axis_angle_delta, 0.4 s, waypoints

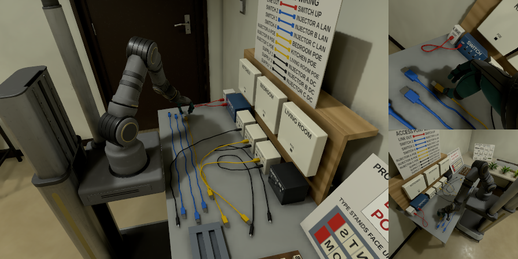R 320 394 805, -1 14 -99, 100 4 0, 23, tips 13 21 104, 20 57 105, 5 57 105. Base. Camera 223 -691 1455, 10 81 -58, 98 -17 -7

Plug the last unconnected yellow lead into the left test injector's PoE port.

position: 0.0 0.1 -3.5; rotation: -0.21 -0.08 -0.97 0.6; gripper: 2.3; thumb: 0.0 0.0 0.0; index: 0.0 0.0 0.0; middle: 0.0 0.0 0.0
